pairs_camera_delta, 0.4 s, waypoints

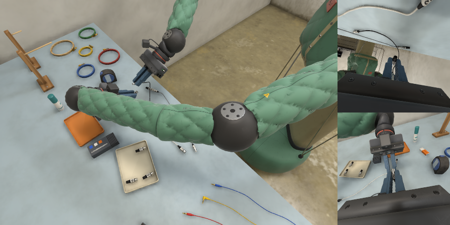R -124 -123 788, -69 69 22, -56 -70 43, 9. L -149 -74 811, 73 -13 67, -57 -66 49, 10. Camera 1527, -3 -54 -84

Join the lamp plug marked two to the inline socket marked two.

R: position x=+10 y=-18 z=+30 rotation rx=+23.7 ry=-14.6 rz=-1.7 grip=-9 | L: position x=+5 y=-24 z=+7 rotation rx=-20.2 ry=-0.4 rz=-11.3 grip=-10
